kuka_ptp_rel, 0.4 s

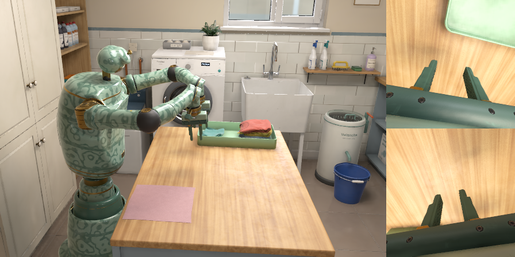R joints 108 31 -85 95 130 -113 11, 539 -119 148, 10 4 -99, -99 -1 -10, 32. L joints 115 20 -96 87 130 -104 9, 549 64 142, 11 -1 -99, 99 -1 11, 50. Torso joints 259. Base. Camera 630 -1639 778, -7 93 -36, 100 8 1

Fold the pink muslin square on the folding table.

R: PTP_REL {A1 -0.01, A2 -0.08, A3 -0.02, A4 -0.01, A5 -0.03, A6 0.02, A7 0.05}
SET_base({forward -18.8, left -104.4, turn_left 0.10})
